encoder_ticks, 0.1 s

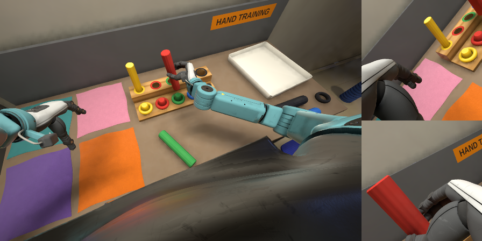R joints 26 39 -49 109 -29 -50 148, 566 -171 989, 72 59 -36, 66 -75 9, 29, tips 15 24 124, 21 68 125, 4 69 125. L joints 38 51 -36 139 42 -91 46, 399 197 1032, 0 0 -100, -97 26 0, 96, tips 15 12 123, 21 -106 124, 4 -106 125. Torso joints 371. Base. Head -22 61. Camera 108 -25 1409, 45 -18 -87, -38 -93 0
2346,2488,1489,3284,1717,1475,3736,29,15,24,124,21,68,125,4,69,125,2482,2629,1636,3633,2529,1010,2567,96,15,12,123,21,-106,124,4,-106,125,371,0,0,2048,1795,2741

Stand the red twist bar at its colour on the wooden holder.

2324,2373,1533,3214,1621,1492,3787,15,18,53,114,20,47,119,5,57,121,2481,2630,1637,3634,2530,1011,2567,96,15,12,123,21,-106,124,4,-106,125,370,0,0,2048,1795,2741
